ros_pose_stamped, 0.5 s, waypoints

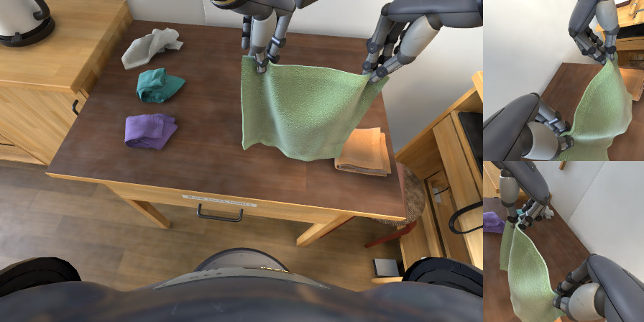R 404 -202 1092, -6 13 -99, 90 43 0, 0, tips 17 41 125, 22 51 126, 6 48 125, -12 47 122, -27 49 109. L 425 -37 1092, 0 0 -100, -76 65 0, 0, tips 16 -40 125, 23 -52 126, 4 -50 124, -12 -47 122, -27 -49 109. Base. Head 0 62. Camera 115 0 1347, 47 0 -88, 0 -100 0
right_pose: {position: {x: 0.4044, y: -0.2023, z: 1.0920}, orientation: {x: -0.531, y: -0.844, z: -0.039, w: 0.062}}
right_gripper: {position: 0.0000}
right_thumb: {thumb_x: 0.0166, thumb_y: 0.0406, thumb_z: 0.1248}
right_index: {index_x: 0.0217, index_y: 0.0513, index_z: 0.1260}
right_middle: {middle_x: 0.0063, middle_y: 0.0478, middle_z: 0.1249}
right_ring: {ring_x: -0.0124, ring_y: 0.0467, ring_z: 0.1215}
right_little: {little_x: -0.0272, little_y: 0.0488, little_z: 0.1094}
left_pose: {position: {x: 0.4253, y: -0.0373, z: 1.0923}, orientation: {x: 0.421, y: -0.907, z: 0.000, w: 0.000}}
left_gripper: {position: 0.0000}
left_thumb: {thumb_x: 0.0156, thumb_y: -0.0400, thumb_z: 0.1251}
left_index: {index_x: 0.0226, index_y: -0.0523, index_z: 0.1263}
left_middle: {middle_x: 0.0042, middle_y: -0.0498, middle_z: 0.1244}
left_ring: {ring_x: -0.0123, ring_y: -0.0474, ring_z: 0.1220}
left_little: {little_x: -0.0272, little_y: -0.0490, little_z: 0.1093}
base: {forward: 0.0000, left: 0.0000, turn_left: 0.000}
head: {pan: 0.000, tilt: 1.082}

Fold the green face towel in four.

right_pose: {position: {x: 0.4044, y: -0.2023, z: 1.0921}, orientation: {x: -0.532, y: -0.844, z: -0.039, w: 0.061}}
right_thumb: {thumb_x: 0.0197, thumb_y: 0.0762, thumb_z: 0.1058}
right_index: {index_x: 0.0180, index_y: 0.0290, index_z: 0.1148}
right_middle: {middle_x: 0.0050, middle_y: 0.0383, middle_z: 0.1196}
right_ring: {ring_x: -0.0124, ring_y: 0.0470, ring_z: 0.1215}
right_little: {little_x: -0.0271, little_y: 0.0496, little_z: 0.1093}
left_pose: {position: {x: 0.4253, y: -0.0373, z: 1.0924}, orientation: {x: 0.421, y: -0.907, z: 0.000, w: 0.000}}
left_thumb: {thumb_x: 0.0199, thumb_y: -0.0758, thumb_z: 0.1064}
left_index: {index_x: 0.0185, index_y: -0.0303, index_z: 0.1163}
left_middle: {middle_x: 0.0049, middle_y: -0.0418, middle_z: 0.1200}
left_ring: {ring_x: -0.0123, ring_y: -0.0476, ring_z: 0.1219}
left_little: {little_x: -0.0271, little_y: -0.0498, little_z: 0.1093}
base: {forward: 0.0002, left: 0.0000, turn_left: 0.000}
